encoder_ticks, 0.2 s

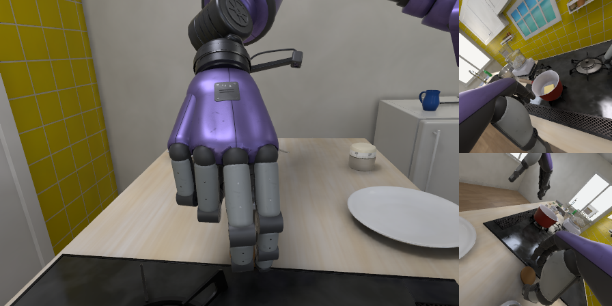R joints -46 125 33 99 141 -32 -48, 770 -431 47, 3 4 -100, 58 82 5, 80, tips 27 30 217, 41 137 220, 11 135 220, -17 71 111, -38 68 103. L joints 93 16 -75 102 54 -100 78, 761 -10 173, 0 0 -100, -100 0 0, 168, tips 26 19 216, 37 -182 218, 7 -183 219, -22 -184 213, -49 -181 180. Torso joints 406. Camera 1002 -155 301, -56 -76 -34, -80 60 -4
1521,3468,2421,3176,3650,1685,1497,80,27,30,217,41,137,220,11,135,220,-17,71,111,-38,68,103,3106,2231,1196,3214,2662,915,2938,168,26,19,216,37,-182,218,7,-183,219,-22,-184,213,-49,-181,180,406

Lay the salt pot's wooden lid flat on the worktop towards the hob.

1560,3474,2418,3172,3654,1648,1516,72,26,32,218,41,131,220,11,131,219,-17,71,115,-36,68,105,3106,2231,1196,3213,2662,916,2938,168,26,19,216,37,-182,218,7,-183,219,-22,-184,213,-49,-181,180,406
